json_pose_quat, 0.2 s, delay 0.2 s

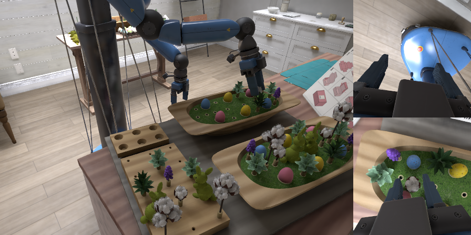R 615 117 931, 42 -2 -91, -5 -100 0, 43. L 198 220 682, 0 0 -100, 0 -100 0, 94. Base. Camera 826 -700 1339, -47 68 -57, 81 59 2
{"right": {"position": [0.615, 0.117, 0.931], "rotation": [0.005, 0.976, -0.027, 0.218], "gripper": 0.043}, "left": {"position": [0.198, 0.220, 0.682], "rotation": [0.000, 1.000, 0.000, -0.001], "gripper": 0.094}, "base": [0.000, 0.000, 0.000]}

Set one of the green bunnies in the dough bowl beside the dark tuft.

{"right": {"position": [0.615, 0.115, 0.951], "rotation": [0.005, 0.976, -0.026, 0.218]}}
